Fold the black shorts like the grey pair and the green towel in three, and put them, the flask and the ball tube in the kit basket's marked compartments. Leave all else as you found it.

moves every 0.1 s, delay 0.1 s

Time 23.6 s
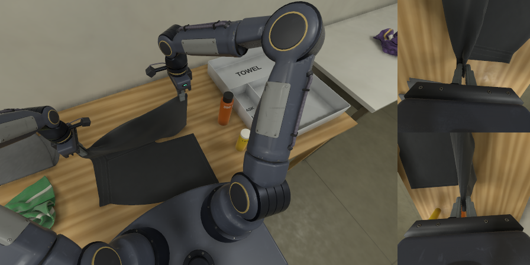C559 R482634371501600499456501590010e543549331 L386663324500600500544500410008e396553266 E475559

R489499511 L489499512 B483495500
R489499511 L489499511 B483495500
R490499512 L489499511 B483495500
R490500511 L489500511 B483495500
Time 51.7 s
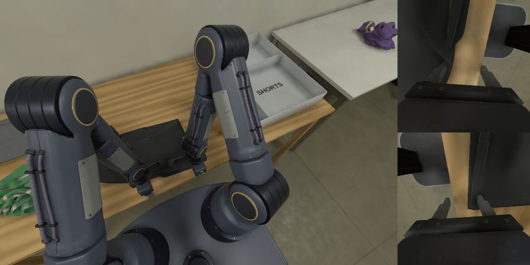C559 R496692318500600501457499590065e512559336 L447692299500600500544500410083e445555294 E475559

R499481501 L499480501
R498478502500501500500 L498477502500498500500
R498480503500503500500 L497480503500496500500
R498482504499507500500 L494482505500493500500
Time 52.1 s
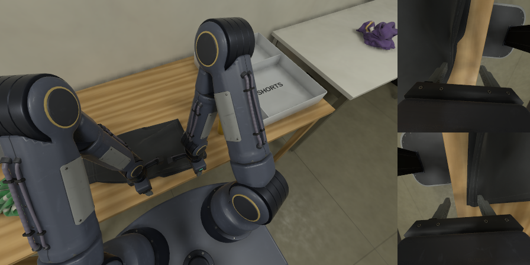C559 R496685319500600500457500591065e515550329 L447685300500600500545500411066e438548287 E475559

R498484504499509499500 L492483505500491500500
R498485504500511499500 L486483504500489500500
R498484505500512500500 L482483504500488500500
R497484506500513500500 L476483504500487500500
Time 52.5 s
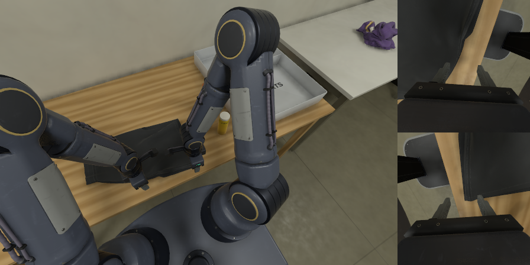C559 R495678321501600500470500595065e524546328 L442678302500600500557500418066e430544280 E475559

R497484507500514500500 L471483504500486500500
R496485507501515500500 L464483503500485500500
R495485507501516500500 L460483504500484500500
R495485508500516500500 L457484504500484500500
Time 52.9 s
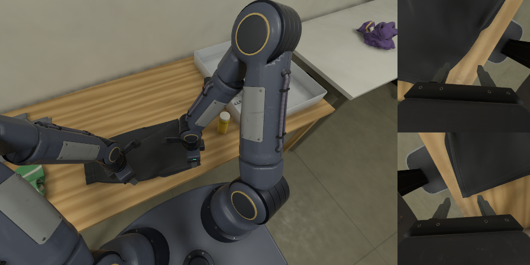C559 R494672324500600500490500600065e530543325 L429671304500600500573500431066e420541270 E475559

R496485509500517500500 L454485505500483500500
R496485510500518500500 L455486505500482500500
R495484510500518500500 L456488506500482501500
R495484510501518501500 L458489507500482501500
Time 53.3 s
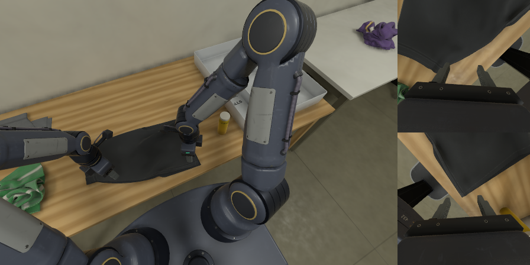C559 R492666328500600500512500599065e533542322 L413665306501600500586499449066e414540264 E475559

R495484509502518502500 L461490507500482500500
R495484509502518503500 L464491507500482500500
R494484509502518503500 L465492507500482501500
R493485509502517503500 L466493508500483501500
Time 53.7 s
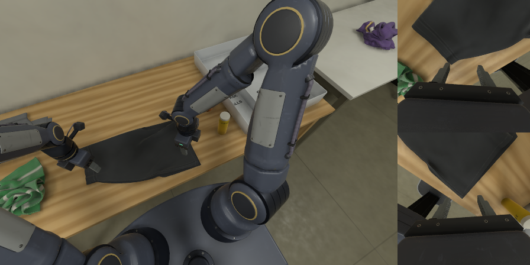C559 R489659333498600502541499591065e537538317 L394661309500600500597500476066e409542262 E475559

R493485509503516503500 L466493507500484500500
R493486508503516503500 L467493506500484500500
R493487508502516502500 L469494507500484500500
R494488507502515502500 L472495507501485501500
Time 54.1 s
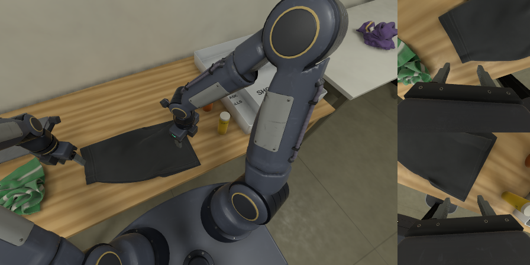C559 R486653336495600507562498579065e538536313 L380658312500600500600500500066e405545264 E475559

R494489507502514502500 L473496506501486501500
R494489506502513502500 L475495505500487500500
R493490505502512502500 L476496506500488500500
R494491505502511502500 L478497506500489500500
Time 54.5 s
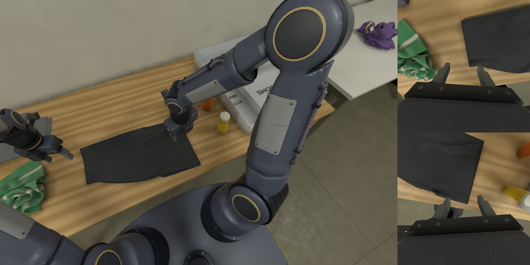C559 R483648339494599510576498565065e538535311 L368656315500600500598500520066e403548266 E475559

R495492505501510502500 L479498505500489500500
R495493505501510502500 L481498504500490501500
R495493505501510502500 L483498504500491501500
R495493504502509502500 L484499504500491500500
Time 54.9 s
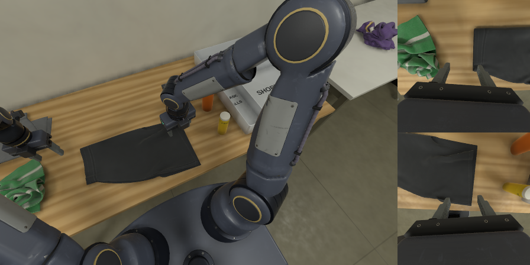C559 R480645342493599513585499552065e537534310 L359656317500600500594500535066e400551269 E475559

R496494503501508501500 L485499504500492500500
R498496502501505501500 L490499502501494500500
hold
hold
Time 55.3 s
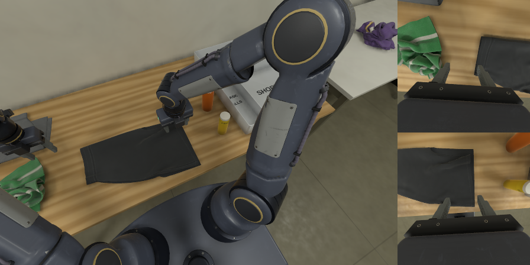C559 R479643343492598516590500544065e537534309 L354656319501600500590500544066e399554270 E475559

hold
L501499500
hold
L501499500
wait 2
R492500496501500500500 L502499501
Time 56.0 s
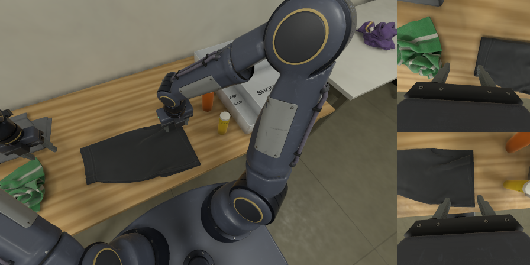C559 R479643343492598516590500544065e537534309 L354656319500600500590500544066e398554270 E475559

R483501492 L504499503
R477502490502500500500 L504500504
R478502491503500501500 L504500504
R477503490503500501500 L504500504501500500500
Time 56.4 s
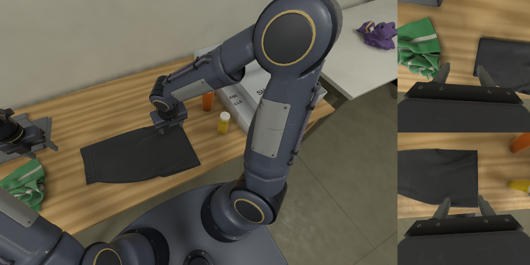C559 R473644341492598517590499544065e532534309 L355656320500600500590500544066e399554271 E475559

R476503490502500501500 L505501504
R473505489503500501500 L505502504
R472506489503500501500 L505503505501501500500
R470506488503500501500 L505503505
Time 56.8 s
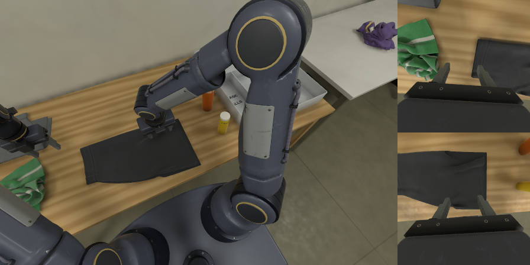C559 R461646336491597522590498544065e520536308 L357657322500600501590499544066e399554272 E475559

R469507488503500501500 L505504505501500499500
R467509486504500501500 L506505506
R466510486504500501500 L506506506501500500500
R464511486504500502500 L507507506502500500500
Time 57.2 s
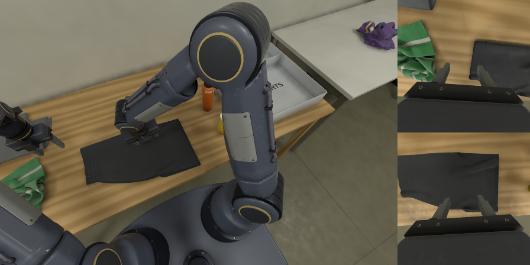C559 R447650331491596526590497544065e506539305 L359659325501600503590498544066e399555274 E475559

R463513486504499502500 L507508506
R463514485504499501500 L506509507
R463514485504500501500 L507509508501500500500
R463515486504500502500 L507509507502500500500
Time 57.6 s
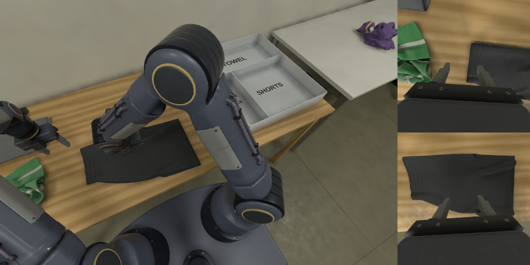C559 R431655325489594532590496544065e491545299 L361663328502600504590497544066e399557276 E475559

R463516486505500502500 L507510507
R465515487505500501500 L507510507501500500500
R466515487504500501500e471524489 L507510507501500499500
R467516487503499501500 L507511507502500499500
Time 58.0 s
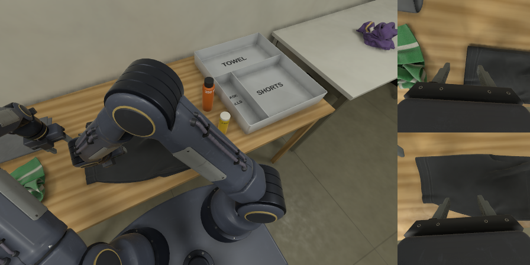C559 R416662320488592538590494543065e477554293 L363668331502600506590496543066e399560279 E475559

R469518488503499501500 L506512507
R471518489 L506512506501500500500
R473518490502500501500 L506513505501500500500
R475518491502500500500 L506514505502500500500
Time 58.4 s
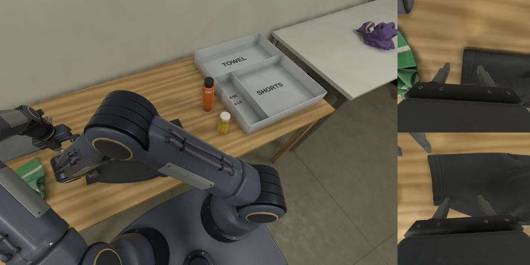C559 R403670315487590541590493543065e468566288 L366673334503600508590494543066e398563281 E475559

R477518491502500500500 L505514505
R479517492 L505513504501500500500
R481516493502499501500 L505512504501500500500
R482516493 L505513503
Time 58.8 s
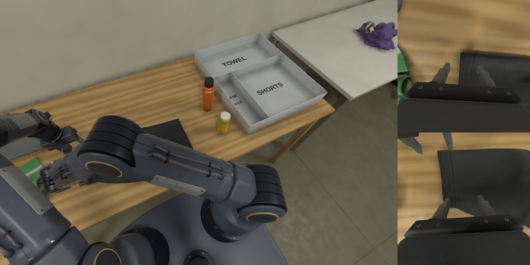C559 R393678311487589543590492543065e461577285 L367679336503599510590493543066e397567284 E475559

R483515494 L504512504501500500500
R484515494501500500500 L504512503
R487513495502500500500 L504510503501500499500
R492508496
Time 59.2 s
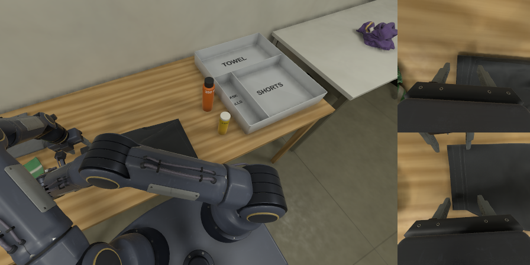C559 R385685309487589545590491543065e457588282 L369685338503599511590492543066e396570286 E475559

L502501500
R501499500
hold
hold
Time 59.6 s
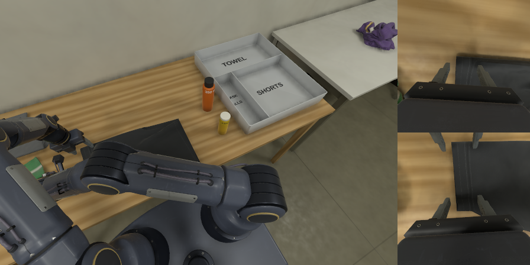C559 R384686308487588545590491543065e456589282 L369686338504599511590491543066e396571286 E475559

hold
hold
R501498500
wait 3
R502500500 L501500500
R502501502 L500502500
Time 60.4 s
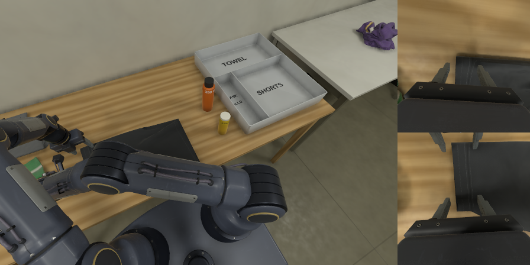C559 R384686308487588545590491543065e456589282 L369686338504599511590491543066e396571286 E475559

R502502503 L500504500
R502502504500500501500 L500504499
R502503503 L501503499501499501500
R502503502 L501503499
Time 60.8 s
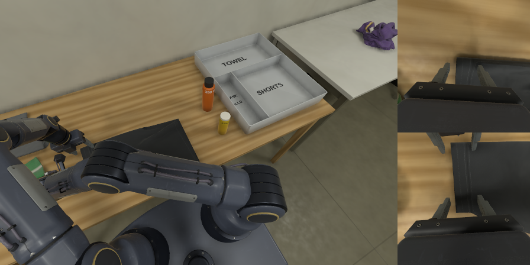C559 R384687310486588545590491543065e456590283 L369688338504599511590491543066e396572286 E475559

R502503501 L501503500
R501503501 L501504500
R501503501 L501504500
R501503500 L501504500
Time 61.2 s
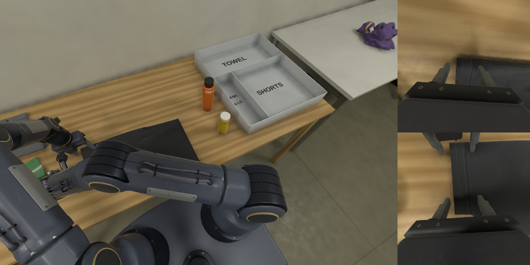C559 R384689310486588545590492543065e456591283 L369690338503599512589492544066e395573287 E475559

R501503499 L501503499
R502503499 L501503499
R501503500 L501503499
R501503500 L501504500
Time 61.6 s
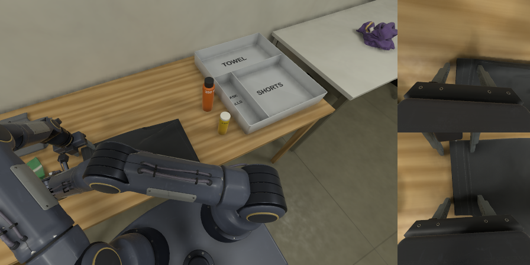C559 R384690310486588545590492543065e455592283 L369691338503599512590492544067e395575287 E475559

R501504500 L501504500
R502504499 L501504500
R501498500 L501499499
hold
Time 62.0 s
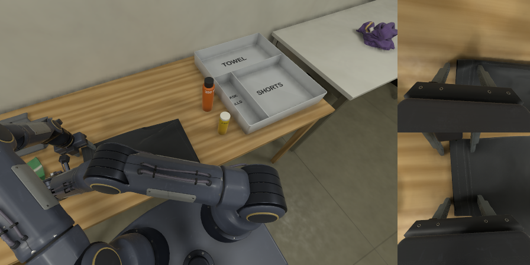C559 R384692311486588546590492543065e455593283 L368692339503599512590491544067e394575288 E475559

hold
R502499499
L501499500
hold
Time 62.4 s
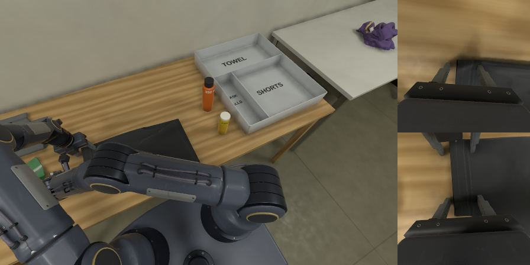C559 R384691311486588545590492543065e455593283 L369692338504599512590491544067e395575287 E475559

hold
R501500500 L501500499
R501501501 L501501499
hold
R502501501500500500494 L501500500500500500493
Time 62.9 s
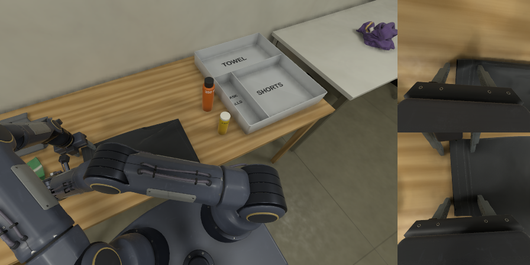C559 R384691311486588545590492544065e455593283 L369692338504599512590491544067e394575287 E475559

R503501502 L503500501
R505501503501500499487 L504500502500500500487
R506501503 L505500502500500499500
R506501503501500498480 L504500501500500499493
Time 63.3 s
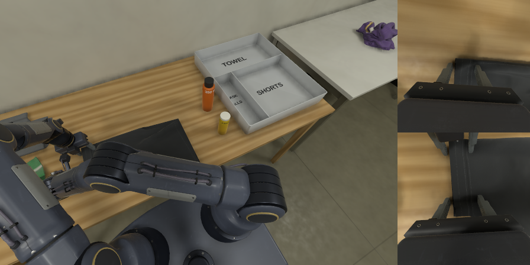C559 R385692311486588546589491544053e455592283 L370692339505599512590490544054e395575288 E475559

R506500502501500498500 L504500501501500499500
R506500502501500498493 L504500501501500499493
R506501502501500498500 L505500501
R506500502501501497492 L505500502501500498493
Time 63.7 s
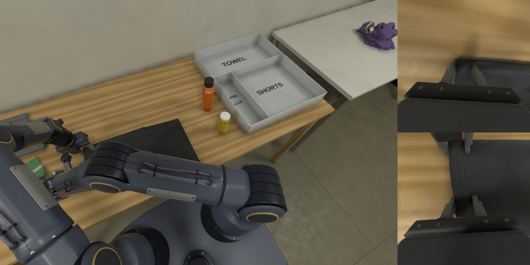C559 R386691312488588546589489544041e456592283 L371692340506599513589488543040e394575287 E475559

R506501502501501497500 L506500502
R505501502502500497493 L504501501501500497493
R506501502502500497500 L506500502501500497500
R506500501501500497493 L504500501501500497493
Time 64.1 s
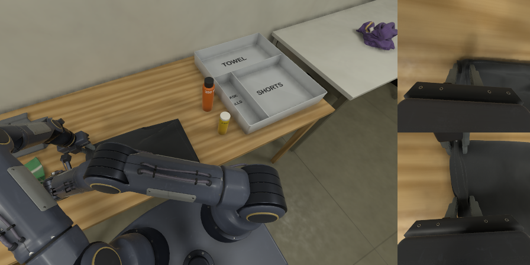C559 R388691313492587548589484543027e455593283 L372692341510598515589484543027e393576286 E475559

R506501502501500497500 L505501502501500498500
R505501501501500498492 L505501501501500499493
R506501501 L506501502
R505501500500500500494 L505501502500500500492
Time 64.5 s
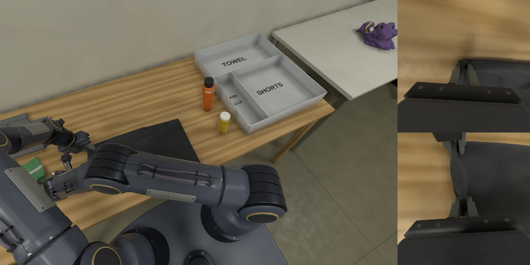C559 R389691314494587550588481543014e455593283 L374692341513598516588482543016e392576286 E475559

R504502500 L504500501
hold
hold
R502502499499500500494 L502501500500500500495
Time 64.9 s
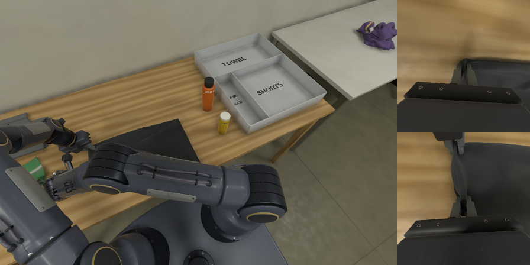C559 R390691314494586550588481543011e455592283 L374692341513598516588482543011e392576286 E475559

R502502499499500500494
R502502499499500500495 L502502500500500500495
R502502499500501500495 L501502500
R502502499500501500495 L500502499
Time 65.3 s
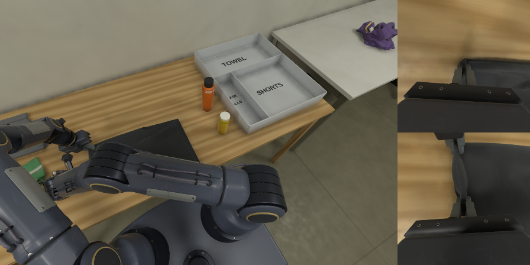C559 R389691314494586550588482543010e455592283 L374691342513598516588481543008e392576286 E475559

L500501499
hold
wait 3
R503496499499500500500 L502496500
R505491500498499500500 L503491500
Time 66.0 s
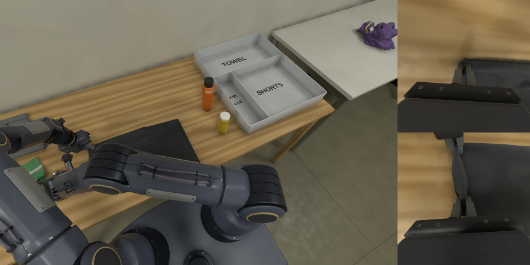C559 R390691314494586550589481543010e455592283 L374691342513598516588481543007e392575286 E475559

R505486500 L504487501500500502500
R506484501 L505484502
R506484501 L507484503
R507484503 L508484503
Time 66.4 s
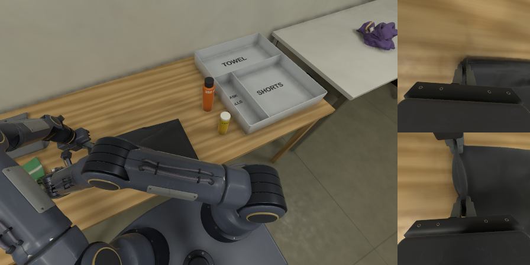C559 R391687314494587548588482544009e457587284 L376687342512598516589483543007e395572285 E475559

R508483503 L509484503
R509483504 L510483504
R511482504 L511482504
R513481506 L513482505
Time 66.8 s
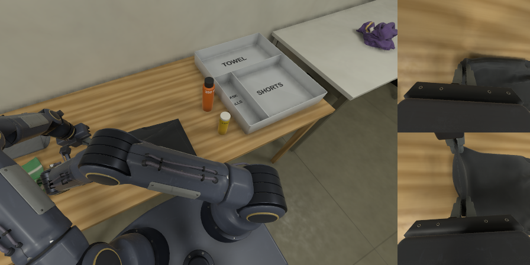C559 R395680316494587549588482544009e460578285 L379680344511598516589483543007e398566284 E475559

R515480507 L515481506
R517480507 L517480507
R518480507 L518480508
R519480508 L519479508
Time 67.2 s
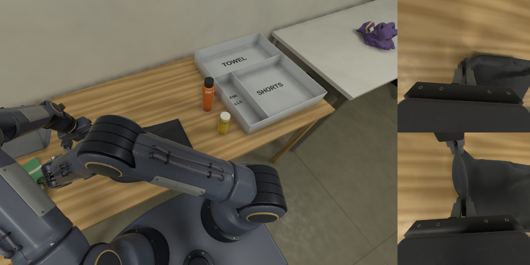C559 R400673319494587548588482544009e464571286 L384673346511598516589483543007e402562284 E475559

R520480509499501500500 L520480508
R520481509 L520480509
R520481509500500500500 L520481509
R520482509 L520482509
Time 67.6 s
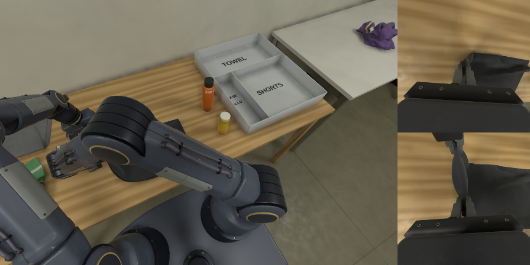C559 R408664323494588548588483543009e472559289 L393664350511598516589483543007e409556283 E475559

R520482509 L520482509
R520483509 L521483509
R520484509 L521484509
R520485509 L520485508
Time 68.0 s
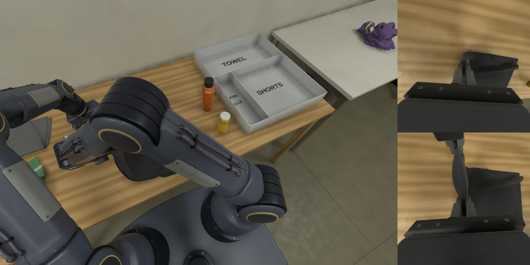C559 R416657327493587548588483544009e479552290 L401657354511598516589483543007e414553283 E475559

R520486509 L519486508
R519487508 L518487508
R518488507 L518488508
R517489507e515490508 L517489507
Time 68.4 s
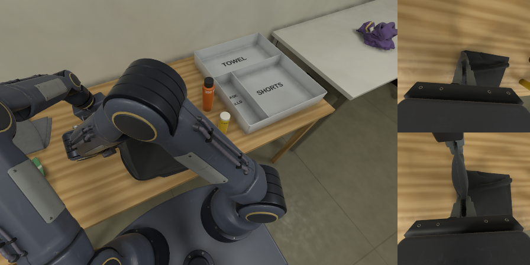C559 R423652330493587548588483544009e484548292 L407652357511598516589483543007e417552284 E475559

R516490507 L516490506
R515491506 L515491506
R514492505 L514492506
R514492505 L514492506
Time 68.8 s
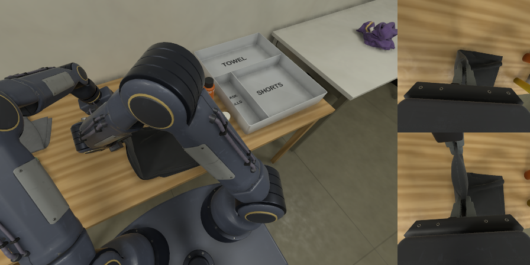C559 R430648334494587548588483544009e491543294 L414648361511598516589483543007e421551285 E475559

R513493506 L514493505
R512494505 L512494504
R508496503 L508496503
hold
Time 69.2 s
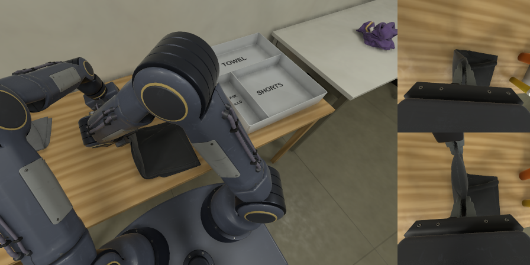C559 R434645336493587548588483544009e495541295 L419645363511598516589483543007e423551285 E475559

hold
hold
R501499499
hold
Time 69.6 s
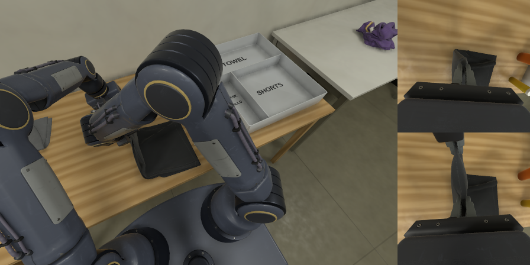C559 R435645336494587548588483544009e495541295 L420645363511598516589483543007e423551285 E475559

hold
hold
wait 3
Le491503499
Le481506497
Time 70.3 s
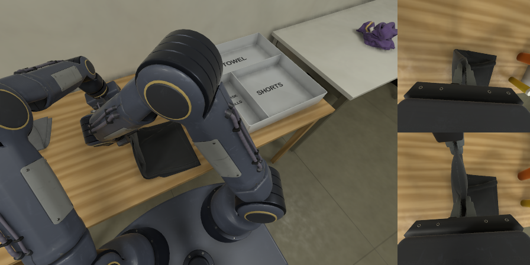C559 R435645336494587548588483544009e495541295 L420645363511598516589483543007e422551285 E475559

Le476507496
Le476508497
Le476510497
Le476512497
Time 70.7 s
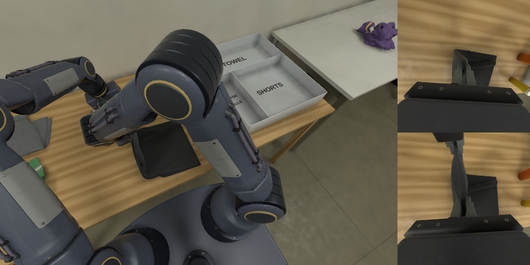C559 R435645336494587548588483544009e495541295 L420645363511598516589483543007e412554283 E475559

Le477513498
Le477514498
Le477516499
Le477518499
